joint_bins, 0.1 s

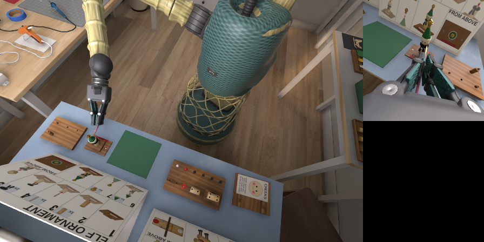R joints 125 58 49 121 57 22 51, 778 -178 68, 68 51 -53, 60 -80 0, 5. Torso joints 408. Base. Camera 825 258 734, -39 -24 -89, -66 75 8

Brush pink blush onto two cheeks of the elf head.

128 128 128 128 129 128 128 0 128 128 128 128
